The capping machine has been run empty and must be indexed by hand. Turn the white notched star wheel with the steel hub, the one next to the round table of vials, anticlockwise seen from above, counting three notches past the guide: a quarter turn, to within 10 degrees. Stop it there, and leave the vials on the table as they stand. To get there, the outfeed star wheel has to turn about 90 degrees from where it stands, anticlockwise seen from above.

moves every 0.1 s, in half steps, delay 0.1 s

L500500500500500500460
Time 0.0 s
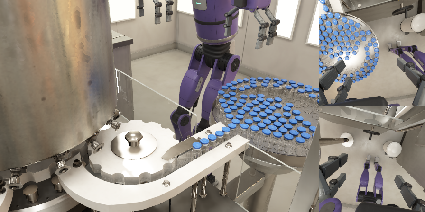C530 R492567540500600500437500578128e438517603 L567568475500600500438500578128e644519507

L496506495499498504460
L490514486497498509460
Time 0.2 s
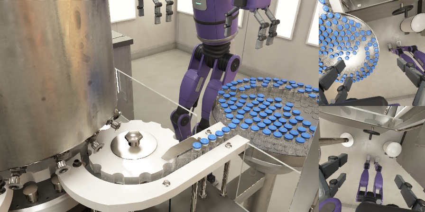C530 R492567540500600500437500578128e438517603 L567569475500600500437500578128e644519507

L484522475495496518500
L477528465493494525500
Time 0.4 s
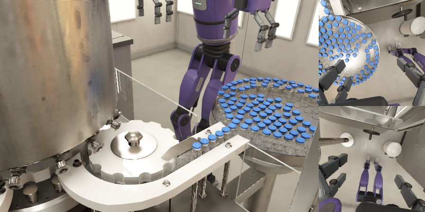C530 R492567540500600500437500578128e438517603 L565571472493600498436497577124e646522508

L473530458492494529460
L467528453493496533470
